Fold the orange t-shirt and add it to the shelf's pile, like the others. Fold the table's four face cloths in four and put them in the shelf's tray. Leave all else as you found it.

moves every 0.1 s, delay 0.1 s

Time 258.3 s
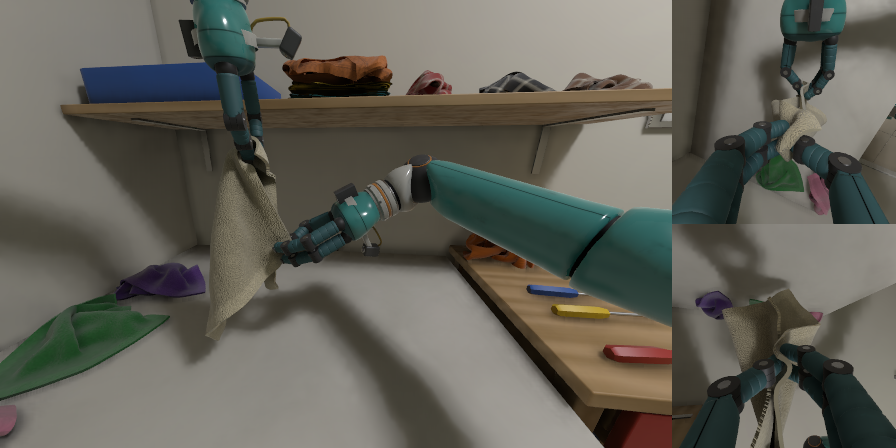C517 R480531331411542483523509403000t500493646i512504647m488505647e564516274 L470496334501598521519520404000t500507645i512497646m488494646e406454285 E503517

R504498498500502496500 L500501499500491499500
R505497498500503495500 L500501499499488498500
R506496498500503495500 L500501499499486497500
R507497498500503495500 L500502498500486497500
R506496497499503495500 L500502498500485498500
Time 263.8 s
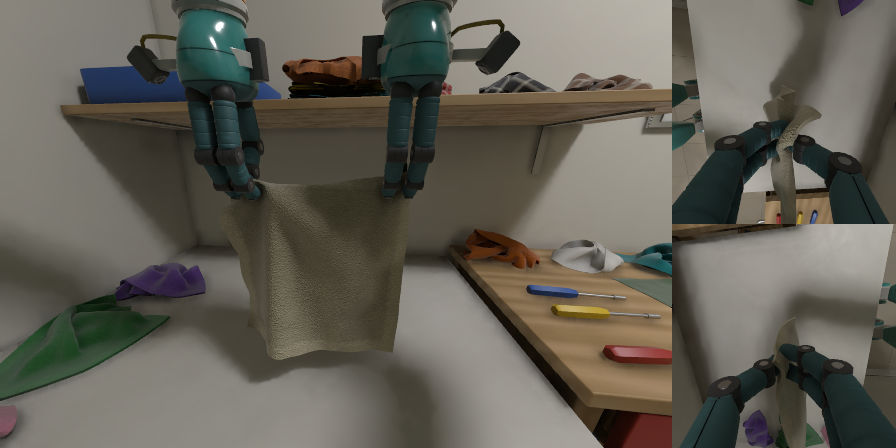C517 R516506316501599514492514401000t500494645i512503647m488504647e584469284 L473506319501599514509486599000t500507645i512497646m488494647e403457284 E503517

hold
hold
hold
hold
hold
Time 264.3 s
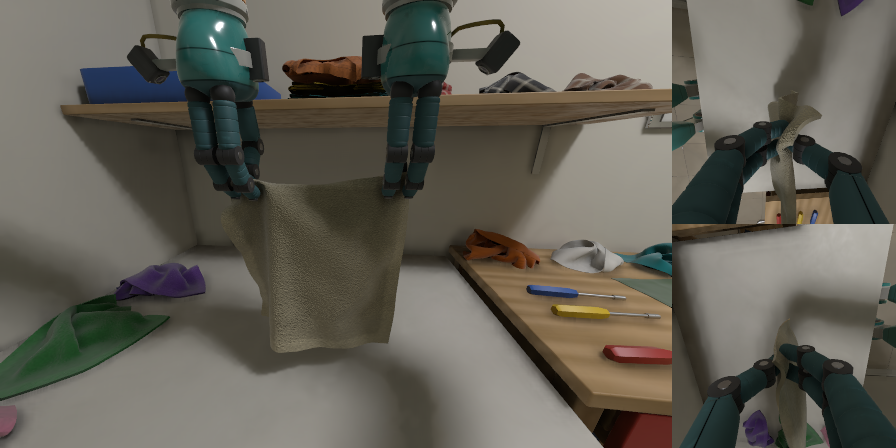C517 R516506316501599514492514401000t500494645i512503647m488504647e584469284 L473506319501599514509486599000t500507645i512497646m488494647e403457284 E503517

hold
hold
hold
hold
hold
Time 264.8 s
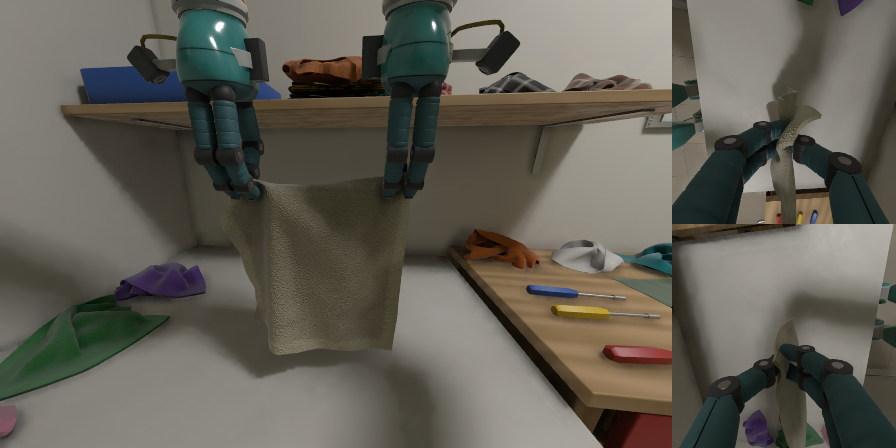C517 R516506316501599514492514401000t500494645i512503647m488504647e584469284 L473506319501599514509486599000t500507645i512497646m488494647e403457285 E503517

hold
hold
hold
hold
hold
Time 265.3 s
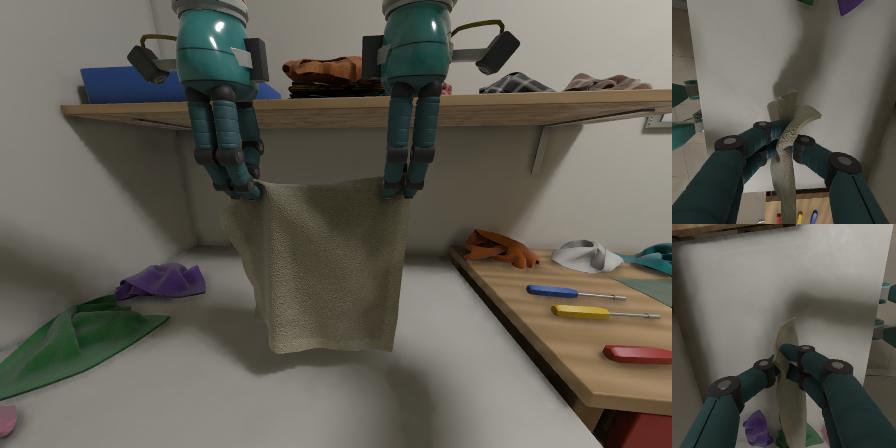C517 R516506316501599514492514401000t500494645i512503647m488504647e584469284 L473506319501599514509486599000t500507645i512497646m488494647e403457285 E503517

hold
hold
hold
hold
hold
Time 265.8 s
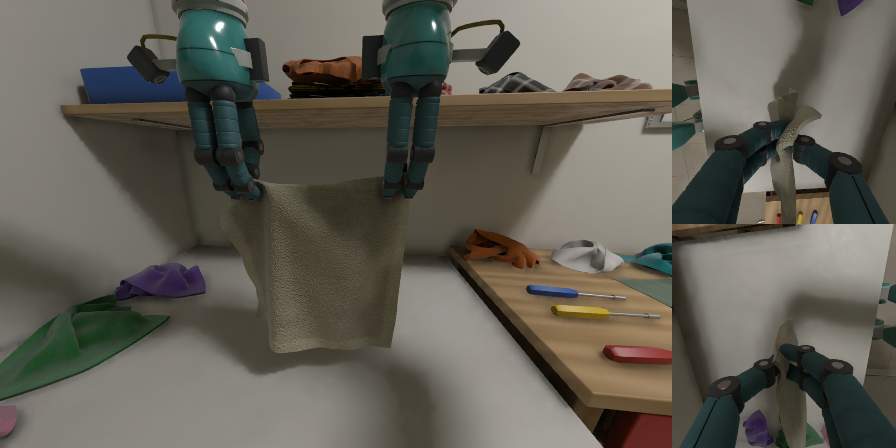C517 R516506316501599514492514401000t500494645i512503647m488504647e584469284 L473506319501599514509486599000t500507645i512497646m488494647e403457285 E503517

hold
R500500505501500500500 L500500504501498500500
R501500509502500500500e501492500 L500500509502497500500
R501500514504500499500e502487499 L501501514504496499500
R501500517505500499500e500490499 L501501517505495499500
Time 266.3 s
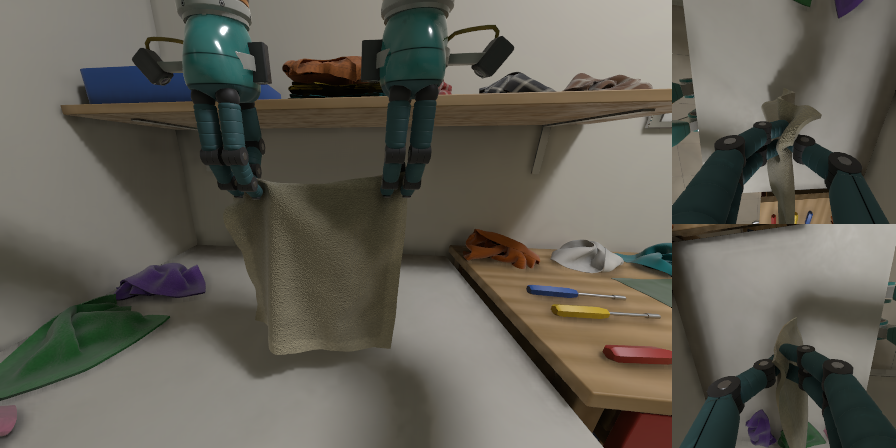C517 R516506320501599517492517402000t500494645i512503647m488504647e584466284 L474506322501599517505483598000t500507645i512497646m488494647e404458285 E503517

R501500520505500500500 L501501519505494499500
R501501521505499500500 L501501520505493498500
R502502521506499499500 L501502521505493498500
R501502521506500499500 L501502521506494499500
R501502521506500500500 L501502520506494499500
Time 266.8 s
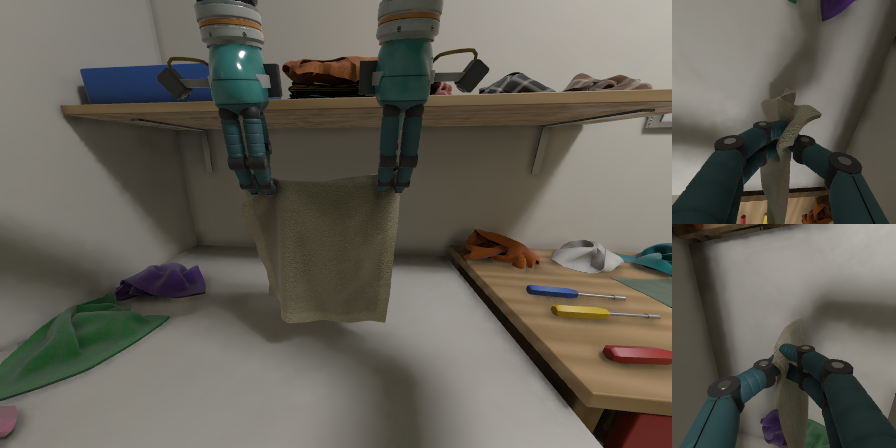C517 R517507332502596526492526404000t500494645i512503647m488504647e582465284 L474507334501597526493474596000t500507645i512497646m488494647e407459286 E503517

R502503521506500500500 L501501520506494499500
R503504522505500500500 L501503522505497499500
R502505523505500500500 L501505524505499499500
R502507524505500499500 L501508525505499500500
R502509524505500499500 L501509524505500500500
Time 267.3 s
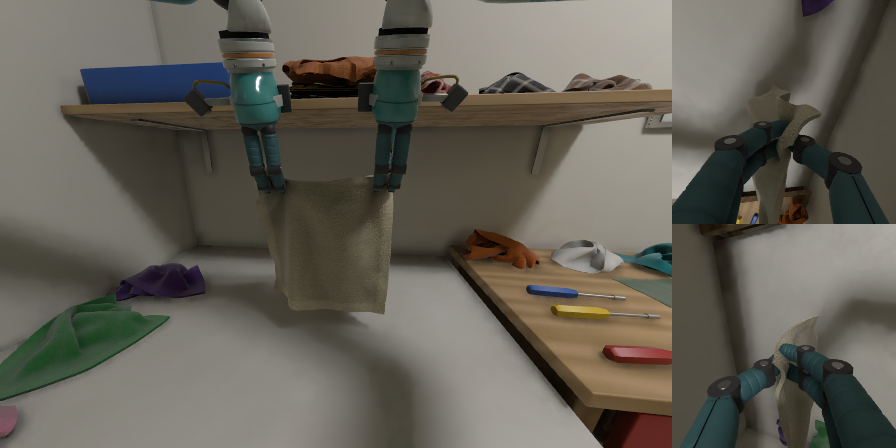C517 R517509344502594535493535407000t500494645i512503647m488504647e580467285 L475509346501594535487465593000t500507645i512497646m488494647e410461288 E503517

R502510522505500500500 L500510521505500500500e505504503
R502512518504500500500 L500512517504500500500e503504502
R501513510504500500500 L500513511504500499500
R501513504 L499513505
R500516497502501500500 L499516497502500500500
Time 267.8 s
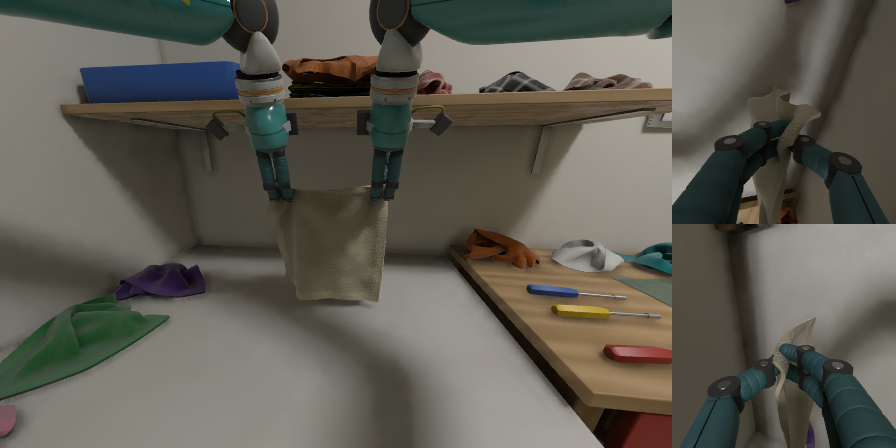C517 R517515352502591542493542409000t500494645i512503647m488504647e578470286 L476515354502591541487459590000t500507645i512497646m488494647e412464289 E503517

R500519492 L499519491
R500521489 L498521488
R500521487 L498520487
R500519486499500500500 L499519486499500500500
R500518486 L499518485498500500500
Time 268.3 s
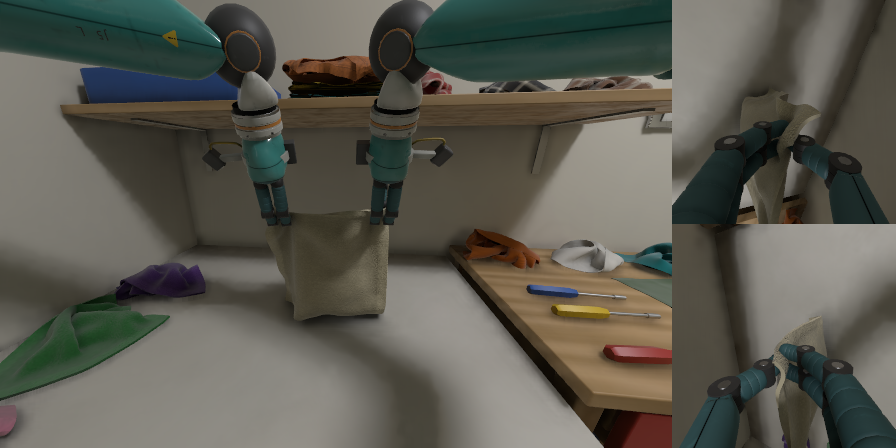C517 R517526346502591542492542410000t500494645i512503647m488504647e582476284 L475525348502591542487458590000t500507645i512497646m488494647e409469288 E503517

R500516485498500500500 L499516485498499500500
R500516484 L498516485498499500500
R500515485498500500500 L498515484498500500500
R499515484497500500500 L498514483497500500500
R499514483 L499514483
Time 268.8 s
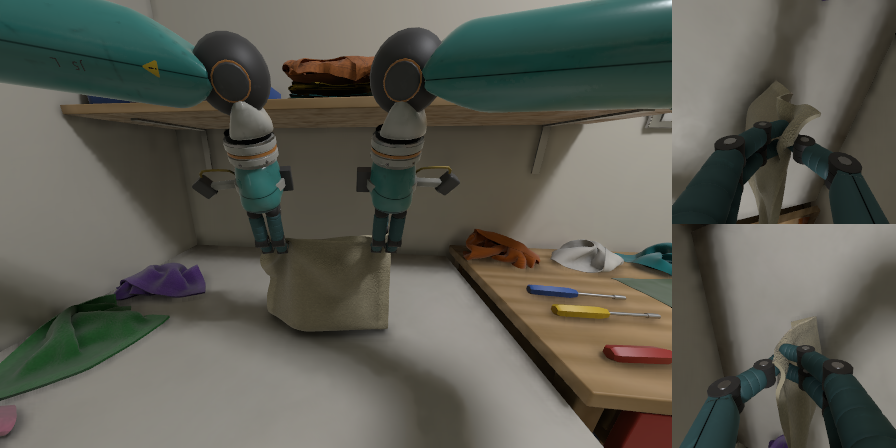C517 R517535338502592539492539408000t500494645i512503647m488504647e584481283 L475534340502592539487462592000t500507645i512497646m488494647e406473287 E503517

R499513483498500500500 L499514482498500500500
R500514482497500500500 L499514482497500500500
R499514482 L498513482
R499514483498500500500 L498514483498500501500
R500514484497500500500 L498514483498500501500
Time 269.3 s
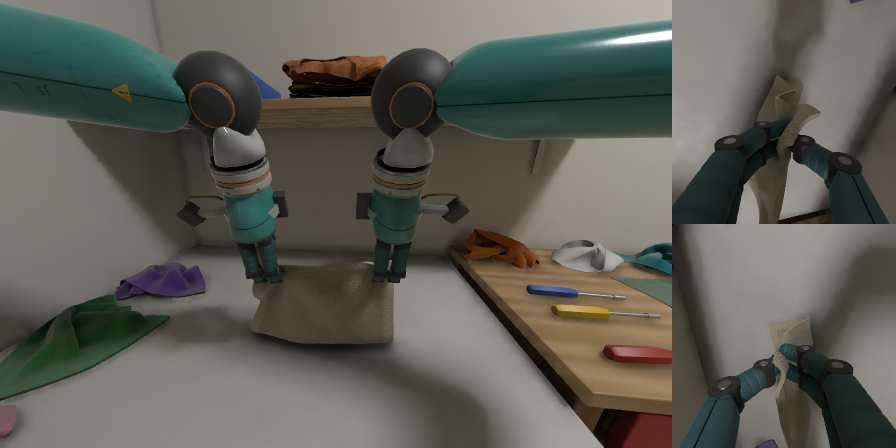C517 R516542328501594535492535407000t500494645i512503647m488504647e586486282 L474541330501594535487465593000t500507645i512497646m488494647e403477286 E503517

R500514484 L499514484498500500500
R499515484498500500500e502513496 L499514484497500500500e497504498
R499515484498500500500 L499514484e498504498
R499514484498500500500 L499514484498499500500e498506498
R500514484498500500500 L499514484498499500500
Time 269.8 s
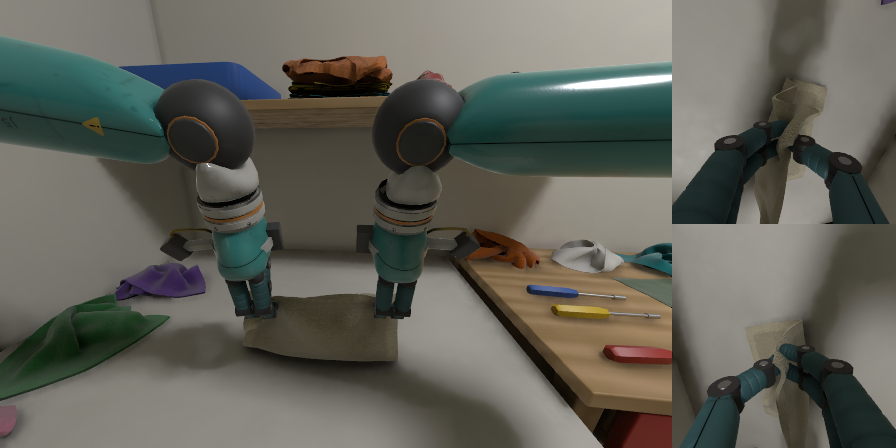C517 R516550319501595532492532406000t500494645i512503647m488504647e587491280 L474549321501595532487469594000t500507645i512497646m488494647e402480284 E503517

R500515484497500500500 L499514483497500500500
R499515484 L499514484
R499514484498500500500 L498514484498500500500
R500514485498500500500 L498514484498500500500
R500512487498500500500 L499512486498500500500
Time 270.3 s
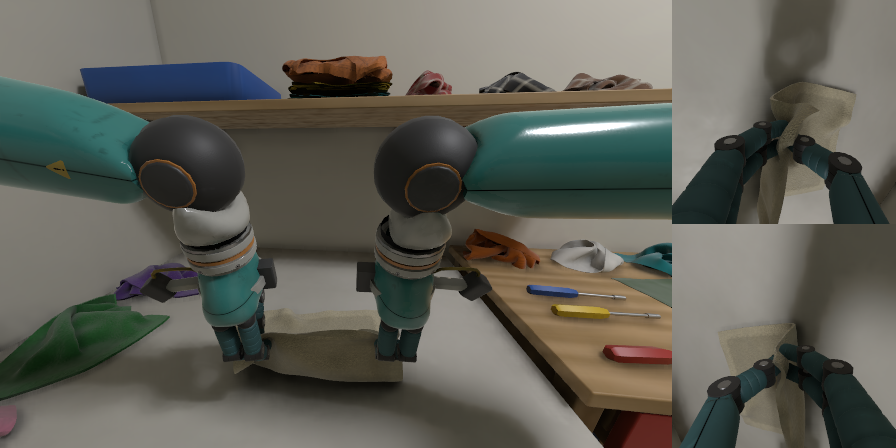C517 R515558310501596528492528404000t500494645i512503647m488504647e588496278 L473557312501596528488473595000t500507645i512497646m488494647e401485283 E503517

R500510489 L499510489
R500507492499500500500 L499507493499500500500
R500504496 L500503496
L500501498
hold
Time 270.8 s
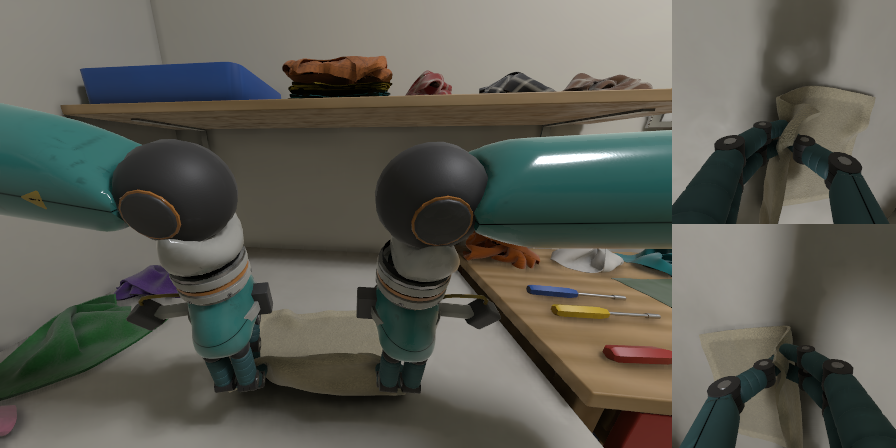C517 R515561307501596526492526404000t500494645i512503647m488504647e588499277 L473560309501597526488474596000t500507645i512497646m488494647e401487282 E503517

hold
R501498503499501500500 L500498504499500500500
R501495507498500500500 L500496507498500500500
R501493512497500500500 L501494511498500500500
R502493515497500500500 L501493514497500501500
R502493517497500500500 L501493516497501501500
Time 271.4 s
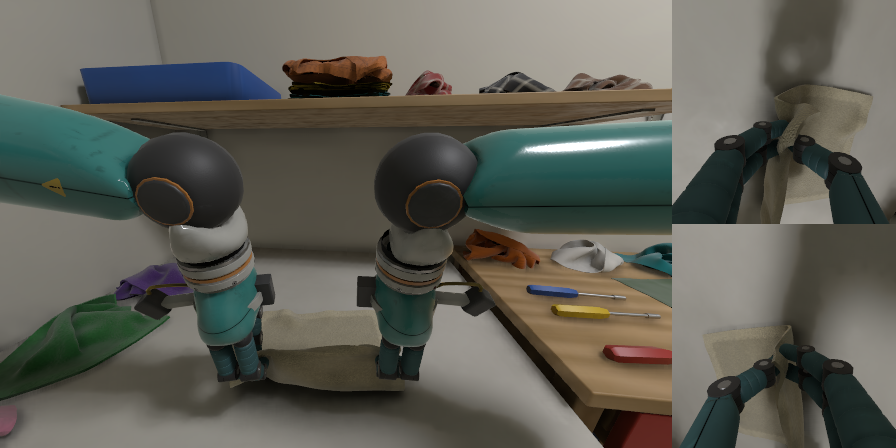C517 R515559310501597523492523403000t500494645i512503647m488504647e588496278 L473559312501597523488477597000t500507645i512497646m488494647e402485284 E503517

R502494518496500500500 L501494516496501500500
R502495518496500500500 L501496517496501500500
R502496518496500500500 L501496517496501500500
R502497518496500500500 L501497517497500500500
R502498518496500500500 L501499516497500500500
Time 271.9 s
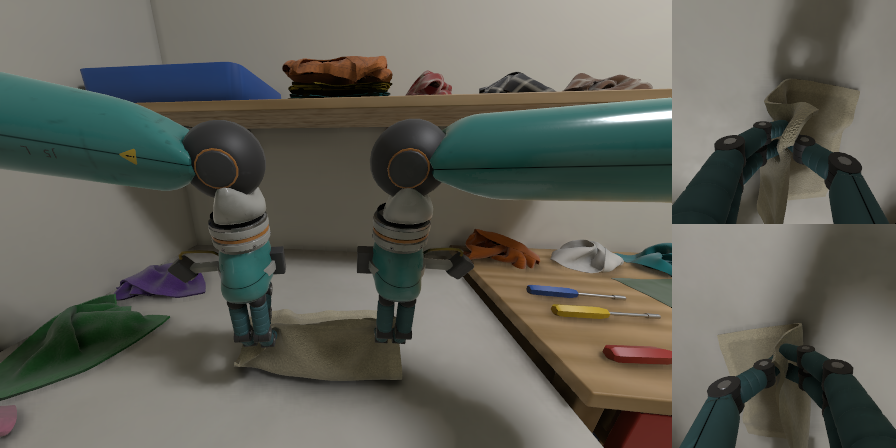C517 R516556320501599516492516402000t500494645i512503647m488504647e584493280 L474556321501599516490484598000t500507645i512497646m488494647e406483286 E503517

R502500518 L501501516497501501500
R502502518498499500500 L501502517498502501500e511497505
R502504519498499500500 L501503518498502500500
R502505519498500500500 L501504518498501500500
R502507518 L501507517498501500500
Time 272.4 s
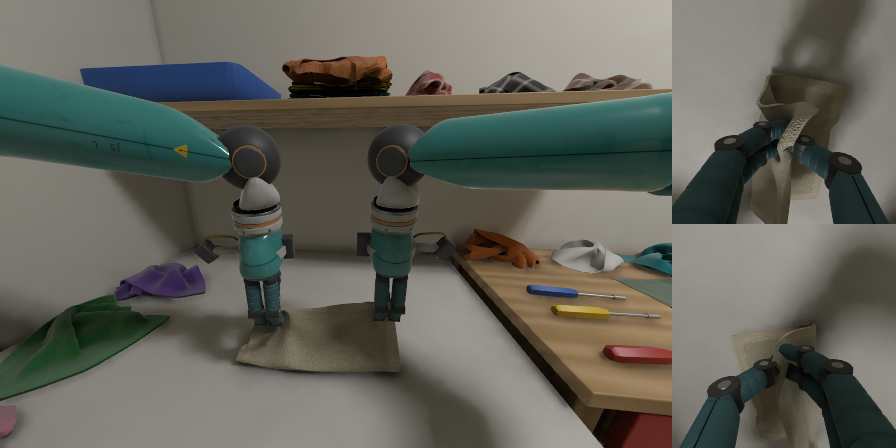C517 R517557330500599511493511401000t500494645i512503647m488504647e579493282 L475557330501599510493490599000t500507645i512497646m488494647e412483288 E503517

R502508518499499499500 L501507516499501500500
R502509517498499500500 L500508515499501501500
R502509516498500500500 L500509514498502501500
R502510514498500500500 L500510512498502500500
R502511512498499500500 L500510509498502500500
